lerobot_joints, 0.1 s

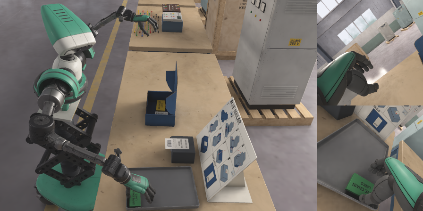R joints 47 91 -47 71 113 -49 -33, 480 -632 28, 0 0 -100, 100 7 0, 68, tips 15 3 124, 21 87 126, 4 86 125, -13 87 122, -28 90 109. L joints 63 93 -14 120 85 -55 25, 498 330 380, 56 -11 -82, -81 15 -57, 42, tips 15 -18 125, 21 -75 126, 4 -75 125, -12 -76 122, -28 -78 109. Torso joints 204. Base. Camera 528 -1405 1012, 2 83 -56, 100 0 4
{"right_j1.pos": 47.5, "right_j2.pos": 91.3, "right_j3.pos": -47.0, "right_j4.pos": 70.7, "right_j5.pos": 113.4, "right_j6.pos": -48.9, "right_j7.pos": -32.8, "right_grip.pos": 71, "right_thumb_x.pos": 14.9, "right_thumb_y.pos": 3.0, "right_thumb_z.pos": 124.4, "right_index_x.pos": 21.3, "right_index_y.pos": 86.6, "right_index_z.pos": 125.6, "right_middle_x.pos": 4.0, "right_middle_y.pos": 86.4, "right_middle_z.pos": 125.4, "right_ring_x.pos": -12.7, "right_ring_y.pos": 87.0, "right_ring_z.pos": 121.9, "right_little_x.pos": -27.7, "right_little_y.pos": 89.6, "right_little_z.pos": 109.1, "left_j1.pos": 63.1, "left_j2.pos": 93.2, "left_j3.pos": -14.2, "left_j4.pos": 119.7, "left_j5.pos": 85.5, "left_j6.pos": -55.3, "left_j7.pos": 25.2, "left_grip.pos": 43, "left_thumb_x.pos": 14.9, "left_thumb_y.pos": -18.3, "left_thumb_z.pos": 124.7, "left_index_x.pos": 21.0, "left_index_y.pos": -74.5, "left_index_z.pos": 125.7, "left_middle_x.pos": 4.0, "left_middle_y.pos": -75.2, "left_middle_z.pos": 125.4, "left_ring_x.pos": -12.2, "left_ring_y.pos": -75.5, "left_ring_z.pos": 121.6, "left_little_x.pos": -27.5, "left_little_y.pos": -78.0, "left_little_z.pos": 109.4, "t1.pos": 204.1, "forward.pos": 0.0, "left.pos": 0.0, "turn_left.pos": 0.0}

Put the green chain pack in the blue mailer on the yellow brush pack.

{"right_j1.pos": 48.2, "right_j2.pos": 88.4, "right_j3.pos": -46.1, "right_j4.pos": 68.4, "right_j5.pos": 110.9, "right_j6.pos": -49.8, "right_j7.pos": -32.8, "right_grip.pos": 59, "right_thumb_x.pos": 14.9, "right_thumb_y.pos": 7.4, "right_thumb_z.pos": 124.4, "right_index_x.pos": 21.3, "right_index_y.pos": 86.0, "right_index_z.pos": 125.5, "right_middle_x.pos": 4.1, "right_middle_y.pos": 86.2, "right_middle_z.pos": 125.4, "right_ring_x.pos": -12.6, "right_ring_y.pos": 86.6, "right_ring_z.pos": 121.9, "right_little_x.pos": -27.7, "right_little_y.pos": 89.6, "right_little_z.pos": 109.3, "left_j1.pos": 62.9, "left_j2.pos": 91.4, "left_j3.pos": -13.4, "left_j4.pos": 119.6, "left_j5.pos": 84.2, "left_j6.pos": -56.8, "left_j7.pos": 25.3, "left_grip.pos": 43, "left_thumb_x.pos": 14.8, "left_thumb_y.pos": -19.0, "left_thumb_z.pos": 124.8, "left_index_x.pos": 21.0, "left_index_y.pos": -74.7, "left_index_z.pos": 125.8, "left_middle_x.pos": 3.9, "left_middle_y.pos": -75.6, "left_middle_z.pos": 125.9, "left_ring_x.pos": -12.2, "left_ring_y.pos": -76.3, "left_ring_z.pos": 121.5, "left_little_x.pos": -27.5, "left_little_y.pos": -78.2, "left_little_z.pos": 109.4, "t1.pos": 203.8, "forward.pos": 0.0, "left.pos": 0.1, "turn_left.pos": 0.0}
